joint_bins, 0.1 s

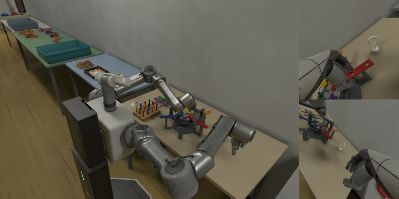R joints 83 130 -74 122 120 -56 -10, 416 -555 217, 1 0 -100, 94 34 1, 28, tips 15 29 134, 26 73 135, 7 73 135, -11 43 71. L joints 108 15 -88 98 67 -82 110, 580 -210 113, 1 0 -100, -100 2 -1, 27, tips 15 -29 134, 26 -71 135, 7 -72 135, -11 -46 61. Torso joints 563. Base. Camera -362 -841 952, 54 66 -52, 77 -64 -1

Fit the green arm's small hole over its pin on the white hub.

128 128 128 128 128 128 128 69 128 128 128 128 128 128 128 128 128 128 128 128 128 128 128 128 128 128 128 68 128 128 128 128 128 128 128 128 128 128 129 130 128 128 128 128
